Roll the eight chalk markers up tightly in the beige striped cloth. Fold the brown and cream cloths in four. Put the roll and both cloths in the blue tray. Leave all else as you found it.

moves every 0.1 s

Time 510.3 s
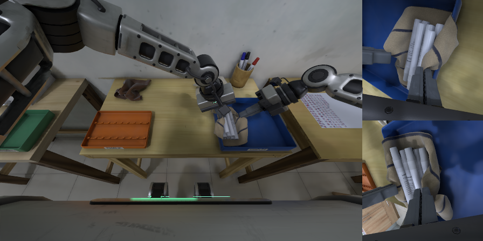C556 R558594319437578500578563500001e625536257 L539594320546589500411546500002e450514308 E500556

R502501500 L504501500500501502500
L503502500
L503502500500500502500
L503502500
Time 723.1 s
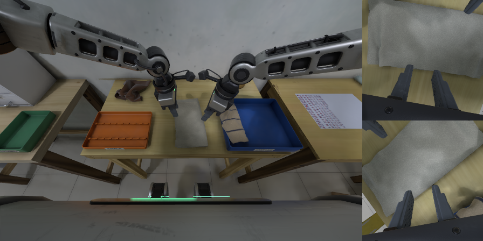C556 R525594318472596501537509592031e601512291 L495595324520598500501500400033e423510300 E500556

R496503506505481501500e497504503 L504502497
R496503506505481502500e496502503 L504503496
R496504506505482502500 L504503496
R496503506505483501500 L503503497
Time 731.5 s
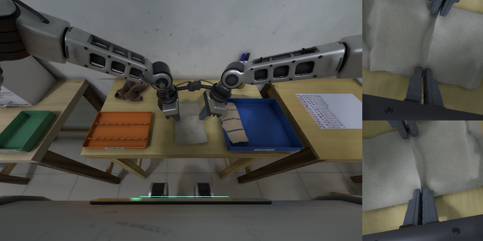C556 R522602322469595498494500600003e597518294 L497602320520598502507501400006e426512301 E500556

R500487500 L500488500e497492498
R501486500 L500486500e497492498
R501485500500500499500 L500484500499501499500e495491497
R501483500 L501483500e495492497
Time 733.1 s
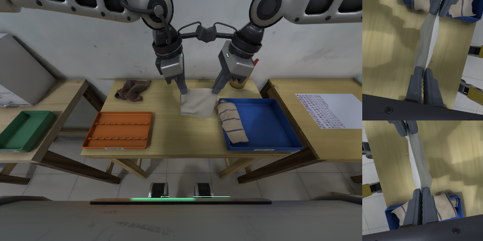C556 R529564322476597500499500600003e603500285 L504564322528596501502500400005e423497296 E500556

R509484502500501498500 L509484503e507492499
R503495500
hold
hold
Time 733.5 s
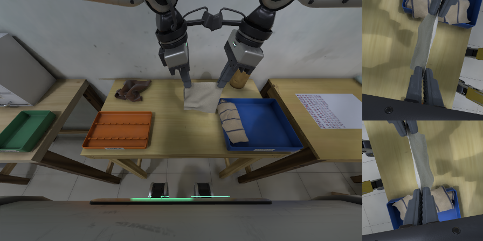C556 R532560323478598500500500600003e604498284 L506560323529596500501500400005e425495296 E500556

L500500500
hold
hold
hold
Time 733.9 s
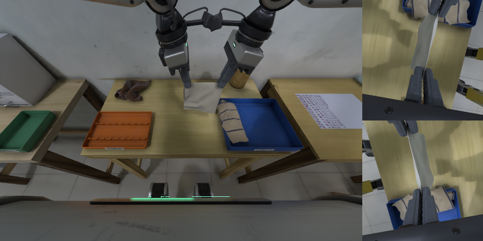C556 R532560323478598500500500600003e604498284 L506560323529596500501500400005e425495296 E500556

hold
hold
hold
hold
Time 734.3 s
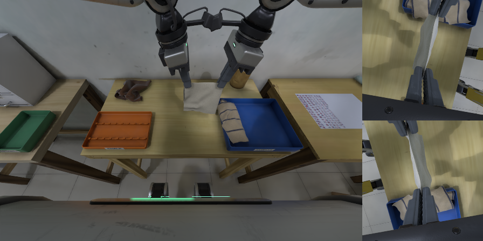C556 R532560323478598500500500600003e604498284 L506560323529596500501500400005e425495296 E500556

hold
hold
hold
hold
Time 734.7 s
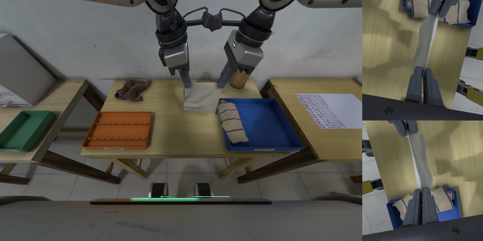C556 R532560323478598500500500600003e604498284 L506560323529596500501500400005e425495296 E500556

hold
hold
hold
hold
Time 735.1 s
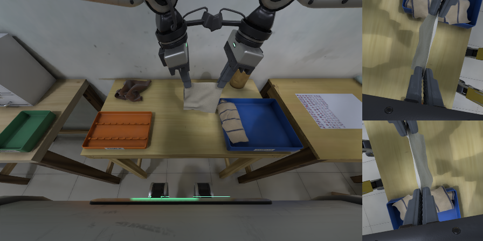C556 R532560323478598500500500600003e604498284 L506560323529596500501500400005e425495296 E500556

hold
hold
hold
hold
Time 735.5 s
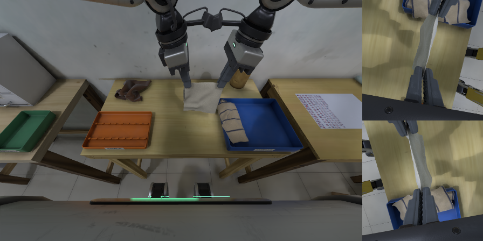C556 R532560323478598500500500600003e604498284 L506560323529596500501500400005e425495296 E500556

hold
hold
hold
hold
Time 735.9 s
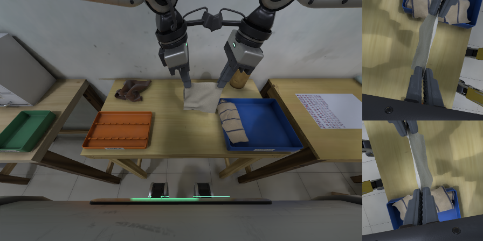C556 R532560323478598500500500600003e604498284 L506560323529596500501500400005e425495296 E500556

R517498504502500499500 L517498504502500498500
R534497508505500498500e519501482 L534497507505500497500
R542497509506501498500 L542498508506500497500
R540498508506500497500 L540498508506500497500
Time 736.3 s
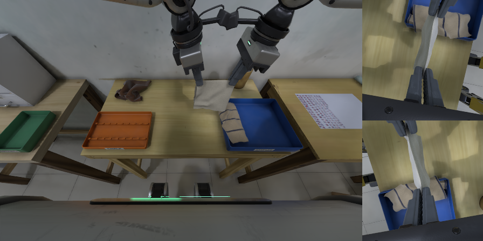C556 R541559325479598505500495600003e611499278 L516559325531595505501505400005e434495298 E500556

R538499507506500496500 L538499508506500497500
R537500507506501496500 L537499507506500497500
R536500506505501497500 L536499506506500497500
R535500505505500497500e514506480 L535499505506500497500
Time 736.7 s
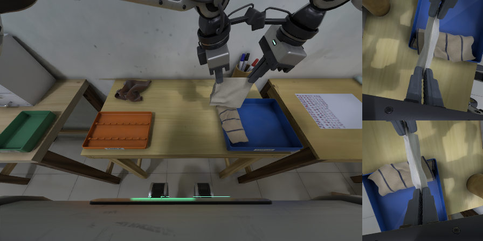C556 R559559329484598514500486599003e618503270 L534559329535593513501514401005e447496300 E500556

R535500504506500497500e514506478 L535500504506501497500
R535501503505500498500e513509479 L535502503505501498500
R536503503505501498500e512512480 L536503503505500498500
R537504504505501498500e512511478 L537504503505500498500
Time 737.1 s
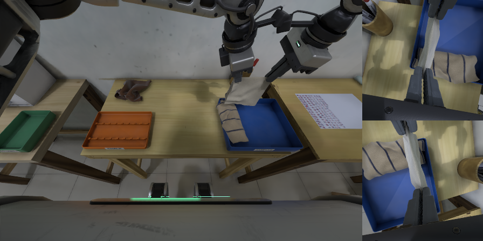C556 R574559330487597521500478598003e624507260 L549559331538590520501522402005e460498299 E500556

R536505503505500499500 L536505503505500499500
R534507502505500499500 L534507502505500499500
R531509502504501498500 L530508502505501498500
R526508502504501498500 L525508502505501498500
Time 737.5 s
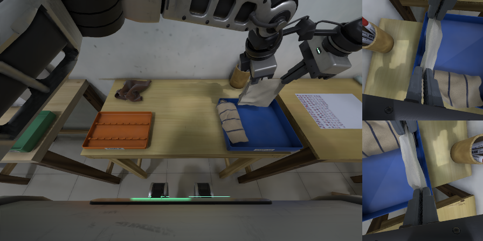C556 R589562331489595528500472596003e628512252 L564562332540588526500528404005e474502296 E500556

R518508502505501498500 L518508501505500498500
R512509501505500498500 L512509500505500498500
R505513499503500499500 L505513500503500499495
R501517499 L501517500
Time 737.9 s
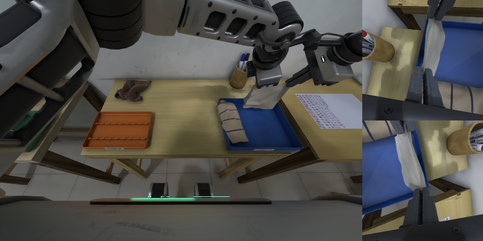C556 R594565332491594534499466594003e630516248 L569566332542585531501534406005e479505295 E500556

R500521499 L500520499
R500522499 L500522498
R500521498 L500521497e500514503
R500518496 L500518497e499514503
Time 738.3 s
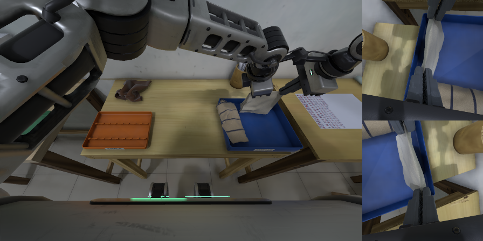C556 R595576331491594534500466594003e630517248 L570576331542585531501534406004e480509295 E500556

R500513493 L500513494e498509502
R500508489 L500509489e498506502
R500505485 L499506484e496505503
R500505481 L499505481
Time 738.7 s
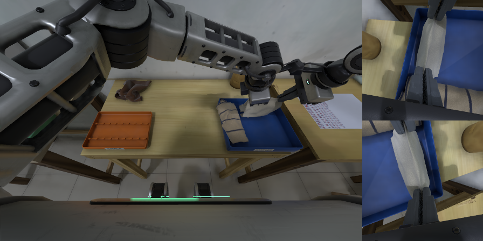C556 R595580327491594534500466594003e631520244 L569580327542585531501534406004e479513297 E500556

R500505480 L500505480e498501501
R500506480 L500506481e499504501
R500507482 L500507482e499505501
R500508484 L500508484e498509502
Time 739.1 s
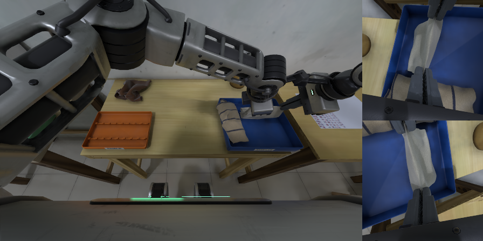C556 R593585323492594534501466594003e629527238 L568586323542585531500534406004e476517301 E500556

R500509485 L500509485e498512502
R500511486 L500510486e498510501
R500512486 L500511486e499512501
R500511487 L500511487e499514501
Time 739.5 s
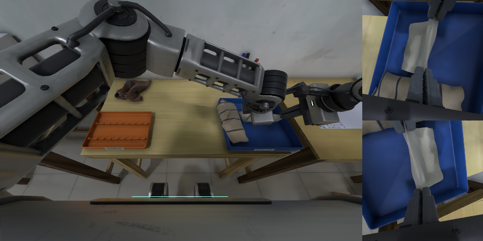C556 R595586313491594534500466594003e632526230 L570586313542585531501534406004e478519298 E500556

R499512487 L500512488e501512500
R500513489 L500512489
R500508493 L500508492
hold
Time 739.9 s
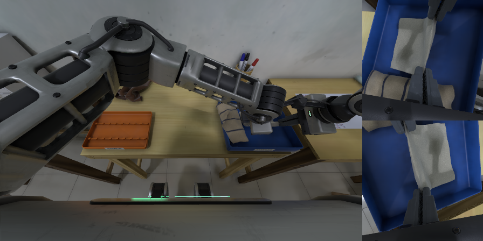C556 R595591308491594534500466594003e631528226 L570591308542585531501534406004e478522297 E500556

hold
hold
R500504495499500500500 L500504495499500500500e497510501
R500509490498500500500e500499495 L500509490498500500500e498517500
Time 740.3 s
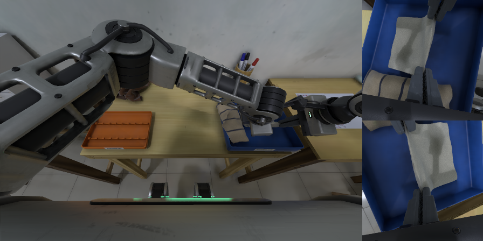C556 R593596310492594533501467594003e629532228 L568596310542586530500533406004e476527302 E500556

R500511488497500500500e500497495 L500511488497500500500e500515499
R500510489497500500500 L500509489497500500500
R500510490497500500500 L500511489497500500500
R500509490496500500500 L500510490496500500500
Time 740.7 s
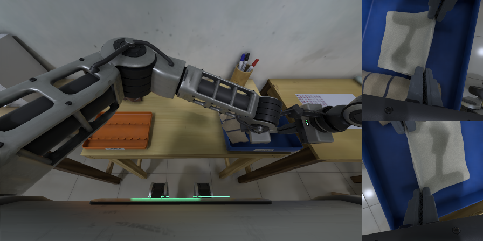C556 R595597302491595529500471596003e631528223 L570597302542587527501529404004e478529297 E500556

R500509491495500500500 L500509491495500500500
R500509493494500500500 L500508493494500500500
R500508493494500500500 L500508494494500500500
R500508493494500500500 L500508494494500500500
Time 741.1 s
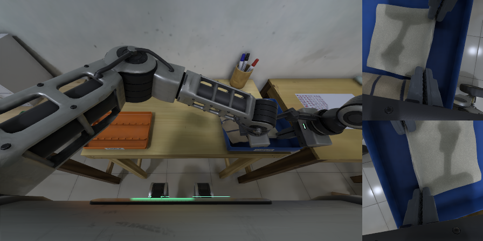C556 R595600299491597521500478598003e631527225 L570600299542589520501521402004e478532297 E500556

R500508494494500500500 L500508494494500500500
R500507496494500500500 L500507495494500500500
R500504497 L500505497
L500504498498500500500
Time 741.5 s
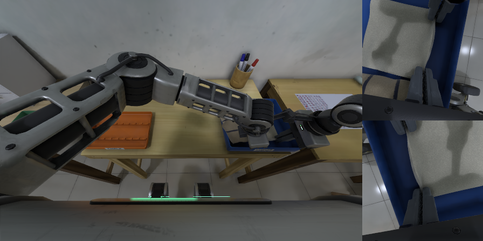C556 R595603297491599514500486599003e632526228 L570603297542590514501515401004e478535297 E500556

L500503499
hold
hold
hold
R500501500499500500517 L499503500500500501516
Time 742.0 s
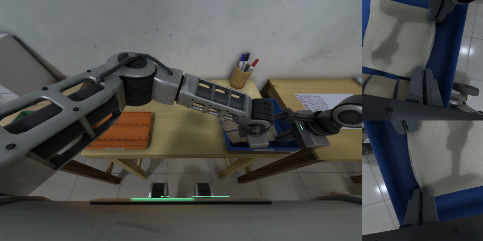C556 R595603297491599514500486599009e632526228 L570603297542590513501514401004e477535297 E500556

hold
hold
hold
hold
R500499500 L501499499
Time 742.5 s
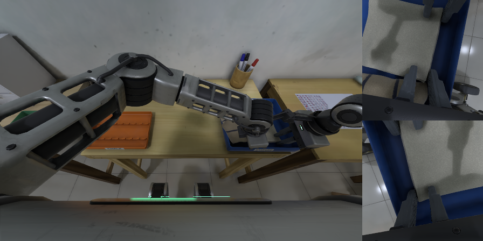C556 R595603297491599513500487599020e632526229 L570603297542590513501514401020e477535297 E500556

R500498500 L500498499
R500497500 L500497500
R500497500 L500497500
R500496499 L500496499499500500500
